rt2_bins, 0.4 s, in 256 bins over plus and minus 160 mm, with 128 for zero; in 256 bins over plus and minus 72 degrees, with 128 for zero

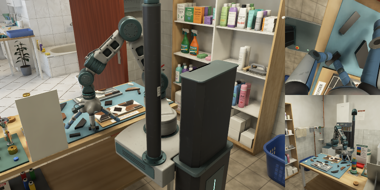R 369 162 879, 0 0 -100, 86 -51 1, 12, tips 0 -14 158, 124 0 138, 0 17 158, -124 0 138. Base. Camera -563 653 1510, 68 -60 -42, -67 -74 -3

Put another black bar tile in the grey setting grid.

0 128 128 136 128 128 128 255 128 130 128 124 128 133 128 126 127 132 128 131 128 128 128
